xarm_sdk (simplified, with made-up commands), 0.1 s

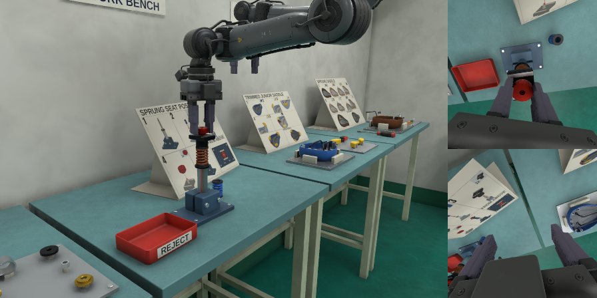R 571 -40 378, 0 0 -100, 0 -100 0, 94. L 293 351 232, 0 0 -100, -14 -99 0, 32. Base. Camera -397 822 376, 76 -60 -23, -62 -79 0
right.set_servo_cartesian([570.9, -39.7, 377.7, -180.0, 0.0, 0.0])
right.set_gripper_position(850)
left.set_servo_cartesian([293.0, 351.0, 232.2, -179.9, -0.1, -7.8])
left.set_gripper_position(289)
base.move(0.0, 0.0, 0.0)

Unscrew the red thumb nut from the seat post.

right.set_servo_cartesian([570.9, -39.8, 377.6, -180.0, 0.0, 0.0])
left.set_servo_cartesian([292.9, 350.8, 232.1, -180.0, -0.1, -5.9])
left.set_gripper_position(388)
